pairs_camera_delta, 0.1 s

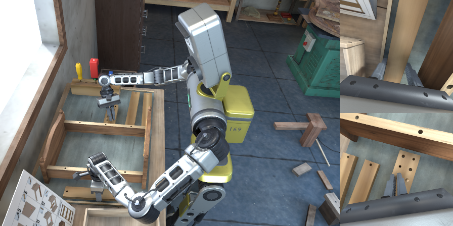R -304 27 1588, 12 93 33, -86 27 -43, 6. L -296 339 1282, -11 74 66, 0 -67 75, 49. Base. Camera 1166, 11 -74 -67

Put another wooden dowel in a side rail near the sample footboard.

R: position x=+2 y=-11 z=-10 rotation rx=-0.4 ry=+0.1 rz=+0.5 grip=-6 | L: position x=+0 y=+0 z=+0 rotation rx=+0.0 ry=+0.0 rz=+0.0 grip=-10
